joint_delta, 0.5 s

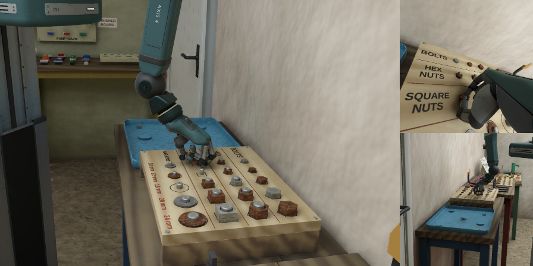R joints -6 76 114 -47 12, 485 66 75, 0 13 -99, 100 -6 -1, 5, tips 18 32 106, 19 60 108, 6 44 65. Torso joints 906. Base. Camera 817 -826 486, -32 89 -32, 93 36 5

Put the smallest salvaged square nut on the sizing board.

R490498492511334497t500502499i500497498m500500500 B500500500
